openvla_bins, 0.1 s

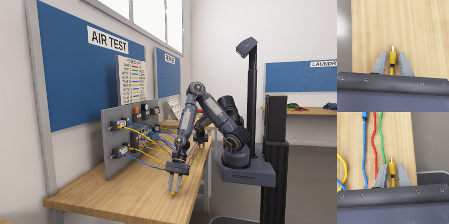R 262 264 1564, 18 73 66, 96 1 -28, 20. L 23 358 923, -22 89 -40, -90 -3 43, 26. Base. Camera 511, -3 -99 -14

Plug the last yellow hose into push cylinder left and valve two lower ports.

128 129 128 128 128 128 47 128 130 128 127 128 128 61 128 128 128
